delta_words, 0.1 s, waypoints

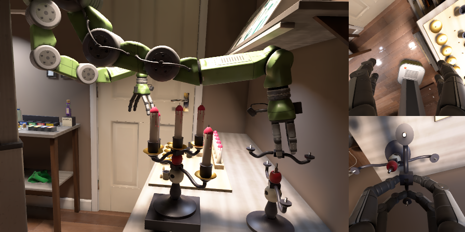R 326 201 660, 20 98 -7, 34 -1 94, 22, tips 18 -20 146, 18 19 146, -18 6 142, -18 -6 142. L -173 205 1309, 0 100 0, 77 0 -64, 126, tips 18 74 147, 18 -74 147, -18 -74 147, -18 74 147. Base. Camera 1217, 1 17 99, 100 -4 0

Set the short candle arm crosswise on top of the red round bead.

R left 4 up 2 near 22 ccw 7 close 14t500514495i500481493m500494498r500505497 L down 1 away 1 tipaway 0 B500500500
